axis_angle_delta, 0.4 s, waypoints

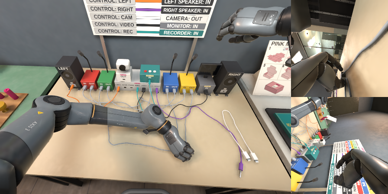R 554 -267 394, 73 -2 -69, 27 93 26, 11, tips 16 27 123, 25 65 125, 6 44 74, -13 41 67. L 309 -177 18, -5 -74 -67, 95 17 -25, 12, tips 15 -27 123, 25 -66 125, 6 -44 75, -13 -40 67. Base. Head 0 50. Camera 127 1 600, 64 0 -77, 0 -100 0

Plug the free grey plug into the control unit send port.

right position: 0.0 -0.1 0.0; gripper: 1.1; thumb: 0.0 0.0 0.0; index: 0.0 0.0 0.0; middle: 0.0 0.0 0.0; ring: 0.0 0.0 -0.1
left position: 0.0 -0.1 -0.3; rotation: 0.49 0.86 -0.17 0.3; gripper: 0.0; thumb: 0.3 -0.8 0.0; index: 0.0 0.9 0.0; middle: 0.0 0.0 0.0; ring: 0.0 0.0 0.0
base: 0.0 0.0 0.0
